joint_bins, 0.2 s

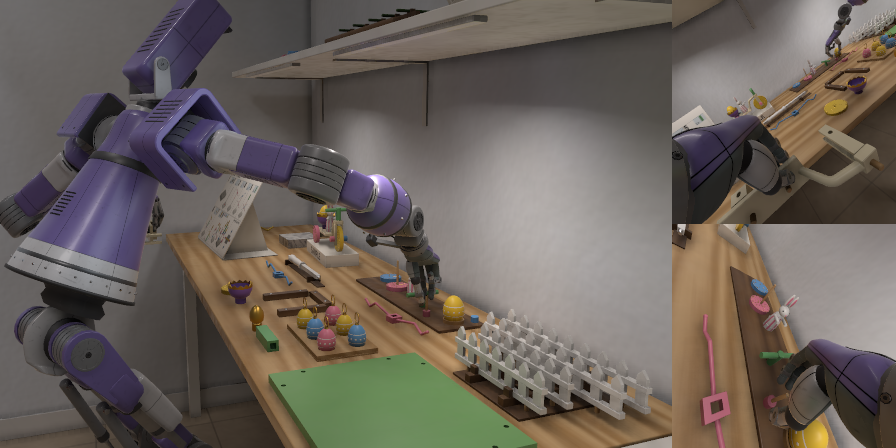R joints 68 81 -65 89 81 -29 -12, 493 -471 55, 6 -16 -99, 95 33 0, 33, tips 15 23 125, 24 71 125, 6 71 125, -10 40 66. L joints -14 37 55 129 94 -82 -40, 278 359 149, 7 -15 -99, -78 61 -15, 2, tips 16 -39 124, 21 -58 127, 4 -54 125, -12 -52 121. Torso joints 431. Base. Camera -693 -1308 476, 72 68 -17, 69 -73 0

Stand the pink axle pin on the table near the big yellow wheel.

140 122 106 118 133 139 124 89 128 128 128 128 128 128 128 128 128 128 128 128 128 128 129 128 129 128 128 0 128 128 128 128 128 128 128 128 128 128 128 128 127 128 128 128
